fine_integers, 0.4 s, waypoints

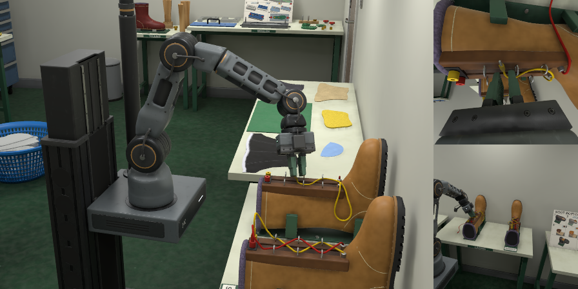R 510 -51 175, 20 -46 -87, 92 38 1, 13. Base. Camera 668 -1458 799, -25 90 -36, 96 26 0
50962,-5096,17546,14895,22259,-3883,1317,0,0,0

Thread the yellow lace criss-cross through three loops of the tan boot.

50946,-4987,16926,14843,22156,-3931,1322,10,0,4
